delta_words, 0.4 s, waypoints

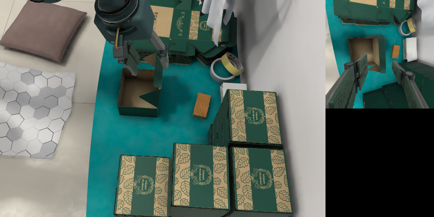R -12 693 492, 29 96 5, 95 -28 -13, 71. Camera 930, 3 89 45, 100 -3 0

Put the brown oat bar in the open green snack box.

R right 90 near 18 tipaway 2 cw 4 tipleft 1
